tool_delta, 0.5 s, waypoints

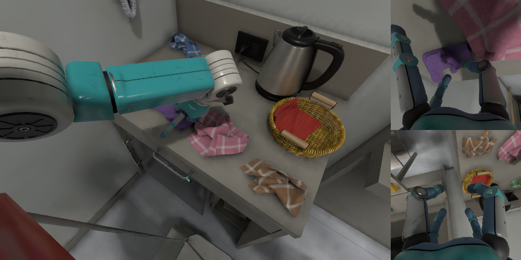R 317 181 66, 11 94 33, 2 -33 94, 59, tips 0 -36 123, 37 0 123, 0 36 123, -37 0 123. L -34 413 354, -38 87 31, 73 49 -48, 30, tips 0 22 123, 95 0 109, 0 -22 123, -96 0 108. Base. Head 31 54. Camera 595, 0 81 58, 100 0 0

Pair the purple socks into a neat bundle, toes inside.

R500499500500500500501t500500500i500500500m500500500r500500500 L507478448480505514499t500500500i501500499m500499500r500500501 B500500500
